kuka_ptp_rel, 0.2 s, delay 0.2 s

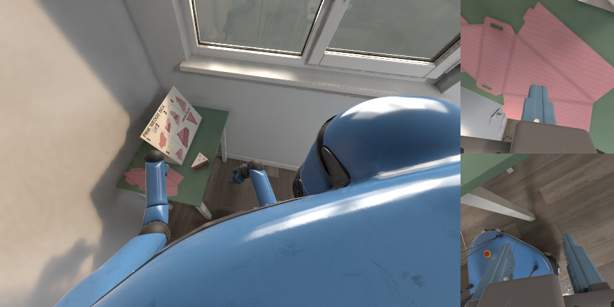R joints 17 -19 106 26 -76 -53, 372 -203 47, 31 35 -88, 56 -82 -14, 60. L joints -13 18 75 -14 -86 -21, 572 156 84, 17 21 -96, -54 -80 -27, 0. Torso joints 790. Base. Camera 89 -32 899, 44 -24 -86, -48 -88 0

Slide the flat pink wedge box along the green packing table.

R: PTP_REL {A1 -3.76, A2 -2.37, A3 -5.62, A4 11.86, A5 9.78, A6 -12.29}
L: PTP_REL {A1 1.00, A2 -0.50, A3 -1.12, A4 -1.30, A5 2.92, A6 -2.54}
L: GRIP(0.2)
